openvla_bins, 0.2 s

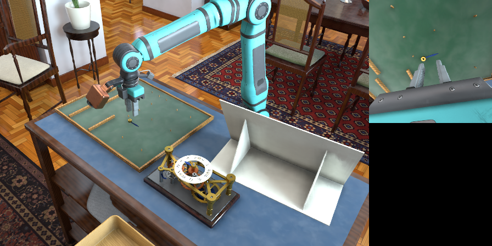R -203 -48 1266, -3 79 61, 70 45 -56, 30. Base. Camera 820, 3 -79 -61

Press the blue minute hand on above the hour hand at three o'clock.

124 131 138 129 122 125 69 128 128 128
